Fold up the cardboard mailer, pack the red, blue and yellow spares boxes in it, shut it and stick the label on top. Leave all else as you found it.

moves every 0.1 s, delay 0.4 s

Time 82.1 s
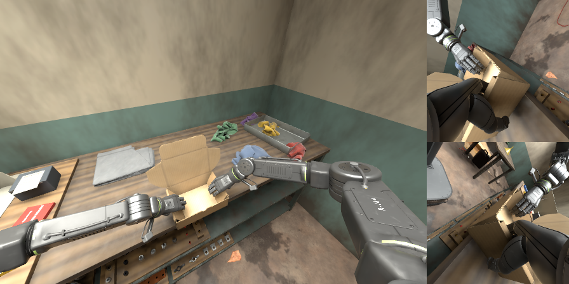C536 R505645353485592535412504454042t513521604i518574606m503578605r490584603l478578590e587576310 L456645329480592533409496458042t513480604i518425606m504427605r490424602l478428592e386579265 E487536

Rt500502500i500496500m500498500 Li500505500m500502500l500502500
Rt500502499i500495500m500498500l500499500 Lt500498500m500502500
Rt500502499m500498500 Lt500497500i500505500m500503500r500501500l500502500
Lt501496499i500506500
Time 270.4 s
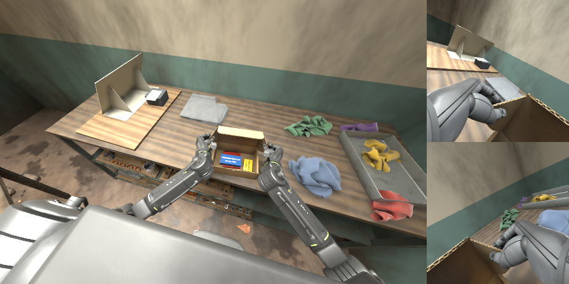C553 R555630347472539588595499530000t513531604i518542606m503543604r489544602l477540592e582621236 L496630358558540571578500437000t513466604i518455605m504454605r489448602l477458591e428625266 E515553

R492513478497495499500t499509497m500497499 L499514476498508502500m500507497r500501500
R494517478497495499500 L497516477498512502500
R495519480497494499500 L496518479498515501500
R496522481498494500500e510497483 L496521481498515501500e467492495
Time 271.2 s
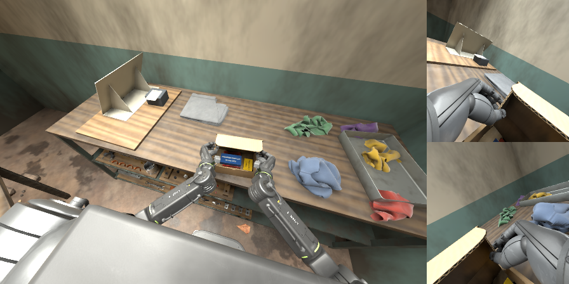C553 R548636338471539587595499532003t512531604i517548607m503545605r489543602l477540592e578624231 L500636347563538568573501431005t512467604i519448607m503451606r489450602l477458591e429626260 E515553

L499514492500506499500t503489496m501506497r500501500
hold
R499503498 Lt503488496i498514496l495500501
Ri500486495m501499499l495501500 Lr500501500l492499501
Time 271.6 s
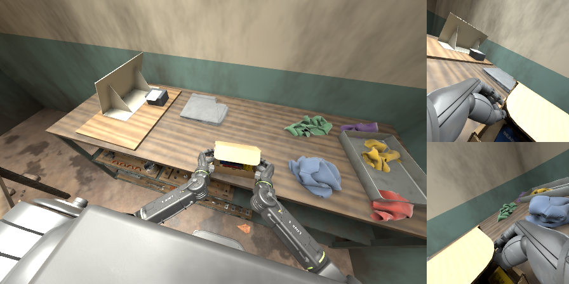C553 R548644333466538586593499537003t512530604i517547607m503545605r489543602l477540592e581623225 L498645342569538561566501425007t512469605i519448607m503452606r489450602l477458591e422624257 E515553

hold
Rt502510497l493501500 Lt502491497i499510497m500505498l494499501
L502499498t500497499i500503499m500502499l498500500
Rl492501501 L502496498t500501500i500499500m500499500r500499500l499500500
Li500499500m500498500r500498500l500499500
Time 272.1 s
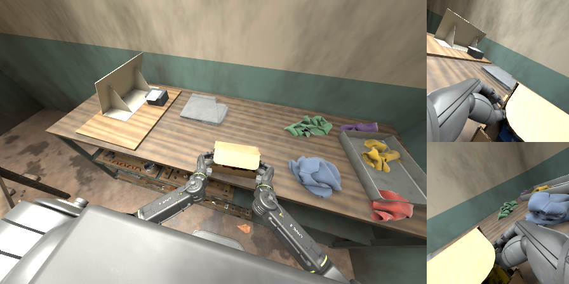C553 R548647332464538585592499539003t512530604i517547607m503545605r489543602l480540592e582622223 L498647342571537559564501423007t513469605i518448607m503452606r489451602l482458591e420624256 E515553

Rm500500501l491501501 L501496497t500502500i500499500m500497500r500497500l500498500
Rm500498499l491502501 L498495488500504500500t500502500i500498499m500497500r500496500l500497500
L494493477500507500500t500506500i500495499m500495500r500494500l499492500
L485493468500509500500t499510500i500492498m500491500r500489500l497483501e466484487
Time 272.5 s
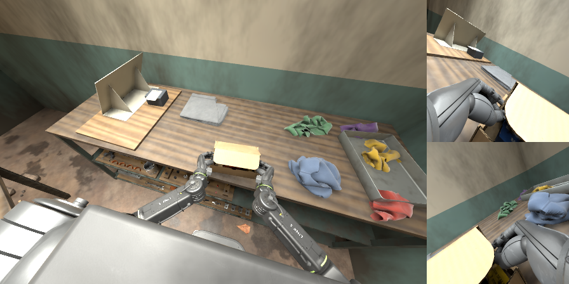C553 R548646332464538585592500539003t513530604i519547607m504545605r489543602l480540591e581622223 L498646341572538559563500423009t514471605i518446607m503451606r489451602l481457591e420623256 E515553

L474491466500508499500t499514499i499488497m500488499r500489500l497483501e457478486
Rl498498500 L463483476500506499500t499517499i499485497m500484499r500486501l497481501e453472489
L459473488500504500500t500514500i499489500m500486500r500488500l498486500e456470488
L469464499501506502500i500496501
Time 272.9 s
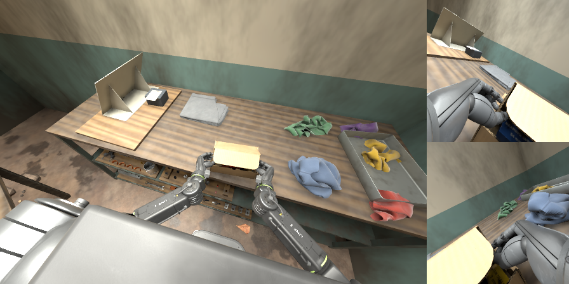C553 R548647332464538585592500539003t513530604i519547607m504544605r489543602l478542592e581622223 L496644335575538554558500419022t513476605i518440606m503444606r489443602l481448591e414621254 E515553

L484461505502510505500l500496499
L498467508502514508500t500501500l500497499
L506475509502517510500
L510483509502519511500
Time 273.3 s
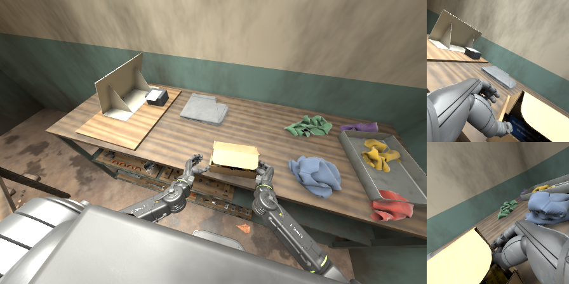C553 R548647332464538585592500539002t513530604i519546607m504544604r489543602l477540592e582622224 L485638329578538550554499416053t512492604i517426605m503429605r489429602l477429592e402614250 E515553

L511486509502520512500
L511489509502519512500
L512490509502519513500
L513491508501519513500
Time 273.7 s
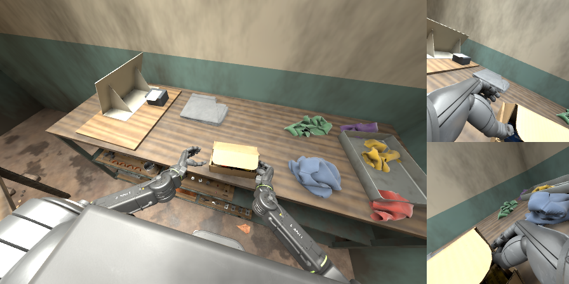C553 R548647332464538585592500540002t513530604i519546607m504544604r489543602l477540592e582622223 L485628331581545537539506408055t512494605i518427605m503427606r489427602l477425591e392605258 E515553

L514492508500519513500
L516492508500519514500
L518493509500518514500
L521495509499516516500
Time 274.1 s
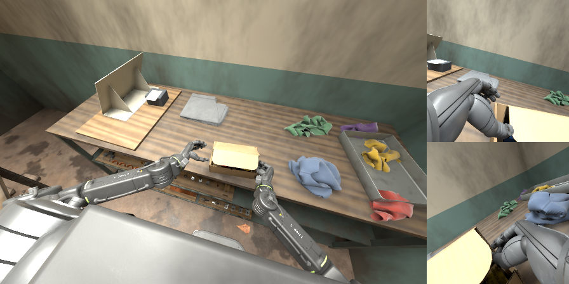C553 R548647332464538585592500539002t513530604i519546607m504544604r489543602l477540592e582622223 L489625334580556520516512402055t512494604i518427605m503427606r489427602l477425591e389597271 E515553

L525497507498515517500
L533502503498513519500e532497543
Ri498487495m500499500l501500500 L541507498498512520500
L548513494498510521500
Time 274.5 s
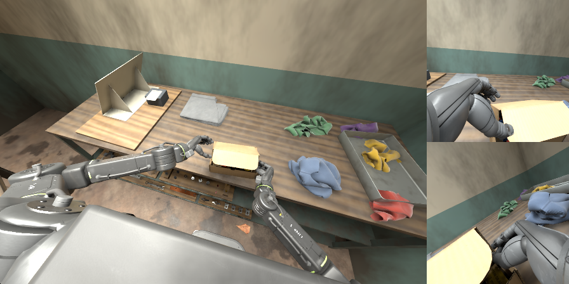C553 R548647332464538585592500539002t513530604i519546607m504544604r489543602l477540592e582622223 L494623336573569503493512401055t512494604i518427605m503427606r489427602l477425591e390590284 E515553

L550516492499507521500
L544519491500504519500e558514528
L535518492503502516500e550508521
R499500499 L521513494e532503513
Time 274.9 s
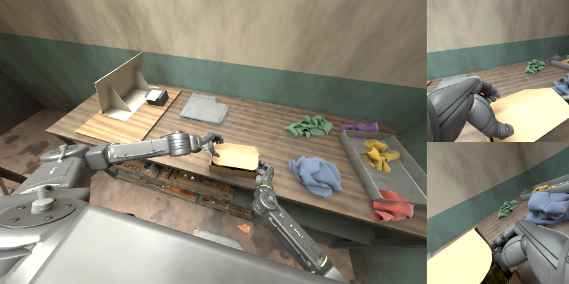C553 R548647332464538585592500539002t513530604i519546607m504544604r489543602l477540592e582622223 L506625337556583491476506403055t512494604i518427605m503427606r489427602l477425591e400588298 E515553

L510506496502500505500
Lm500502500
hold
hold
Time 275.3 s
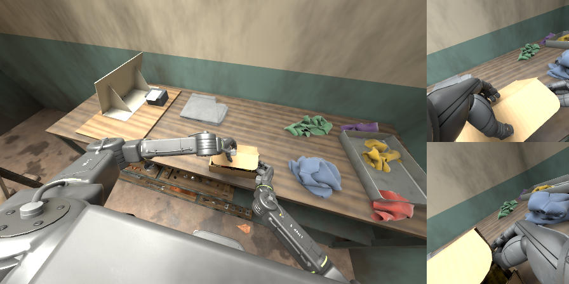C553 R548647332464538585592500540002t513530604i519546607m504544605r489543602l478540592e581622223 L519632335536593489470500405055t512494604i518427605m503426606r489427602l477425591e418593308 E515553

R499496500t502508498i498490496l499500500 Lm501504500
R499493500t501503499i499497499m500499500
Rt500499500i500501500m500501500r500501500l500501500
R499495497t500499500i501501500m500502500r500502500l501502500 Lm500505500
R497494486t500498500i501502500m500502500r500503500l500502500
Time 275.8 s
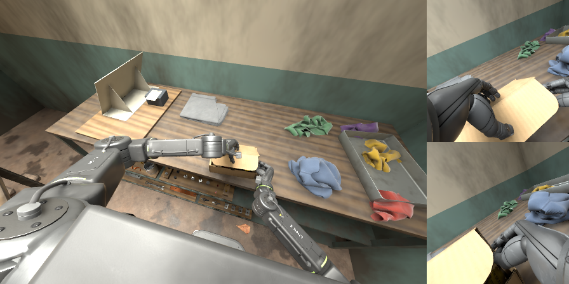C553 R548647332464538585592500540003t512530604i519546607m504544605r489543602l478540592e581622223 L520633334533594490470501405056t512494604i518427605m503425605r489426602l477425591e423593310 E515553

R496493472500500499500t500498500i500502500m500503500r500503500l500503500
R503492461499500495500t500495500i500506499m500507500r500507500l500507500e513491473 Lm500504499
R513489458499500490500t501490500i499514499m500511500r500510500l499517500e522485471
R526479465498500485500t501485500i499516499m500513500r500514500l499521500e530479476 Lm500504499
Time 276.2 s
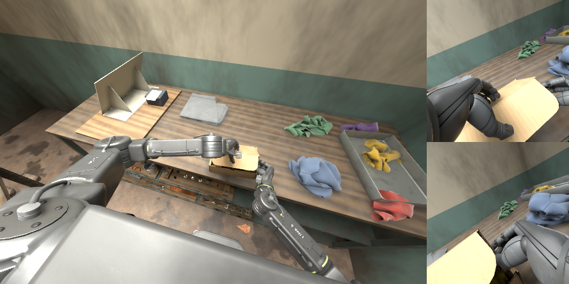C553 R547645332463538585592500540006t512528605i518548607m504545605r489544602l478541592e582622223 L521633334533594490470501405056t512495604i518427605m504425605r489426602l477425591e423593310 E515553

R534470477497500483500t500483500i499517499m500515500r500516501l499522500e535475485
R532472494496495484500t500482500i500516500m500516501r500518501l500518500
R525482508494489486500t500483500i500516500m500520501r500520500l500515498
R517491517491484488500t500482499i500515500m500520501r500519500l500513496
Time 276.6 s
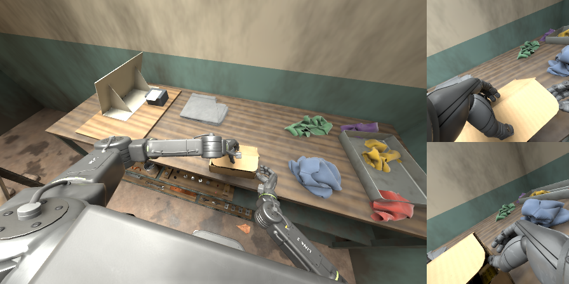C553 R549643321465541584592496540018t512523605i518554606m504552605r489551602l478549592e586619215 L521633334534594490470501405055t512495604i518427605m503427605r489427602l477425591e423593310 E515553

R512495519490482490500i500510499m500517499r500514499l499513494 Lm500503500
R510497518489481491500i500508498
R509498517489481491500r500506500 Lm500503501
R508498517489481491500l500502499 Lm500502501
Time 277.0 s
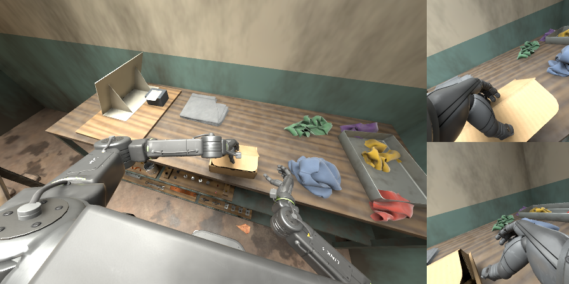C553 R559635317469551581587481545060t512501605i518576606m504572606r489573603l477575592e598611212 L521633334534594490470501405055t512495604i518427605m503427605r489427602l477425591e422593310 E515553

R507498517488481491500i500503499
R506499516488481491500 L500500499
R505499516488481492500
R505499516488481492500
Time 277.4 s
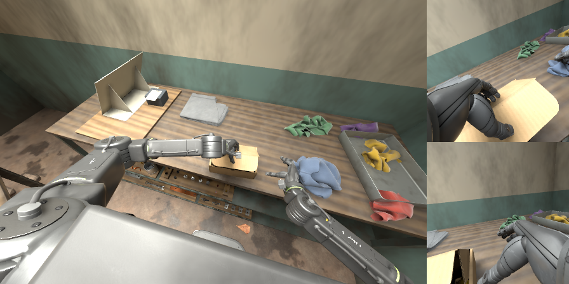C553 R562635323460564566573479565081t512490603i518586605m504589605r489588602l476587586e608602219 L520633334534594490470501405054t512495604i518427605m503428605r489427602l477425591e422593310 E515553

R504499516488481492500 Lm500501500
R504499515488481492500
R503499515488481492500
R503499515488481492500 Lm501500500
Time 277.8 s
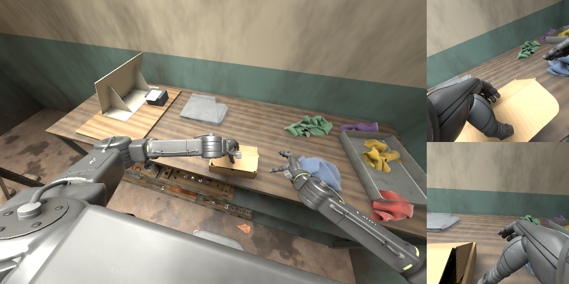C553 R564635329454577544552483584081t512489603i518589604m504589605r489590603l476588586e616591231 L521633334534594490470501405054t512495604i518427605m503428606r489427602l477425591e422593310 E515553

R502499515488481492500
R501500516488481492500
R501500516489481492500
R499501516489481492500 Lm499500500
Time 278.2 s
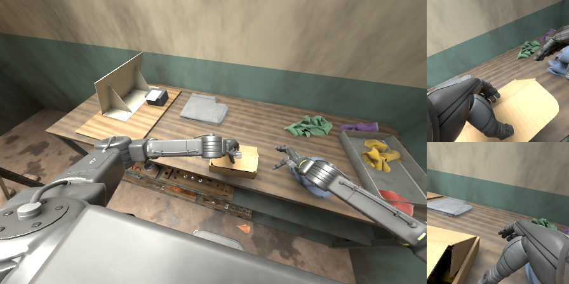C553 R566636333454585525533490594081t512489603i518589604m504589605r489590603l476588586e618585238 L521633334534594490470501405054t512495604i518427605m503428605r489427602l477425591e422593310 E515553

R499501516489481492500
R497501516488480493500e485491538 Lm499499499
R496502516489480493500e481493540
R494503517489480494500
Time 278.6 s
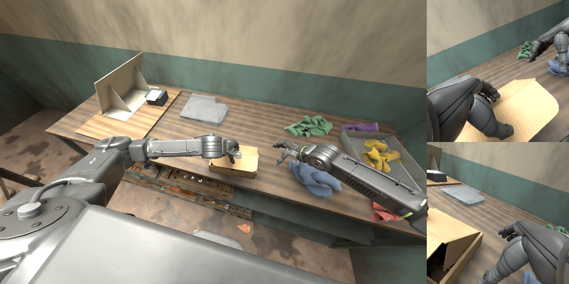C553 R567636339461592500508503600081t512489603i518589604m504589605r489590603l476588586e617578252 L521633334534594490470500405054t512495604i518427605m504428605r489427602l477425591e422593310 E515553

R491505518490480495500
R484509520491482500500 Lm500500501
R476513521492484505500
R469519521493490512500
